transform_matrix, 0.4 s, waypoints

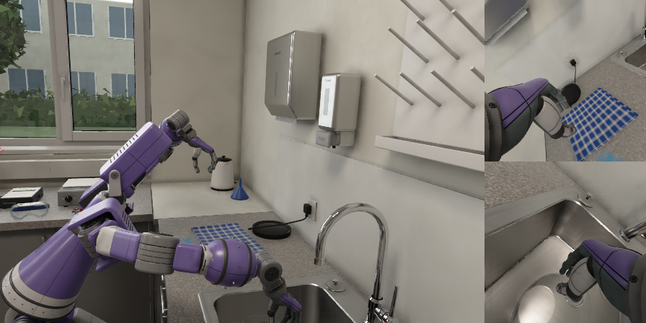R 586 -433 865, -21 -3 -98, 97 14 -21, 19, tips 15 27 124, 22 59 125, 4 63 125, -12 63 121. L 452 90 1226, 0 0 -100, -100 0 0, 36, tips 15 -21 125, 21 -72 126, 4 -72 125, -12 -73 122. Camera 220 -1231 1524, 28 94 -19, 96 -28 4
right matrix: -0.141 0.968 -0.208 0.586 0.990 0.138 -0.030 -0.433 0.000 -0.211 -0.978 0.865; gripper: 0.019; thumb: 0.015 0.027 0.124; index: 0.022 0.059 0.125; middle: 0.004 0.063 0.125; ring: -0.012 0.063 0.121
left matrix: 0.002 -1.000 0.000 0.452 -1.000 -0.002 0.000 0.090 0.000 0.000 -1.000 1.226; gripper: 0.036; thumb: 0.015 -0.021 0.125; index: 0.021 -0.072 0.126; middle: 0.004 -0.072 0.125; ring: -0.012 -0.073 0.122

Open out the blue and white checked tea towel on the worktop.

right matrix: -0.141 0.968 -0.209 0.586 0.990 0.138 -0.030 -0.433 0.000 -0.211 -0.978 0.865; gripper: 0.037; thumb: 0.015 0.021 0.124; index: 0.021 0.073 0.125; middle: 0.004 0.072 0.125; ring: -0.013 0.073 0.121
left gripper: 0.035; thumb: 0.015 -0.022 0.125; ring: -0.012 -0.072 0.122
